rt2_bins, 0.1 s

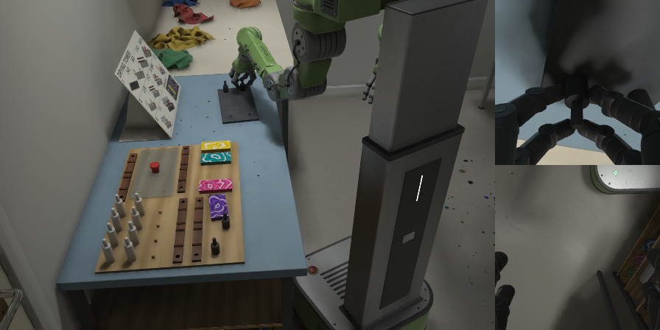R 338 -311 22, 0 0 -100, 0 100 0, 126, tips 18 -74 147, 18 74 147, -18 74 147, -18 -74 147. L 710 128 39, 43 -2 -90, 7 100 1, 20, tips 18 17 147, 18 -19 147, -18 -9 144, -18 8 144. Base. Camera -884 898 887, 73 -36 -58, -47 -88 -5

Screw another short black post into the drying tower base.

0 128 128 128 128 128 128 0 128 128 128 128 128 128 128 128 128 128 128 128 128 128 135 128 128 128 208 128 129 128 128 127 128 128 127 128 128 129 128 128 128 128
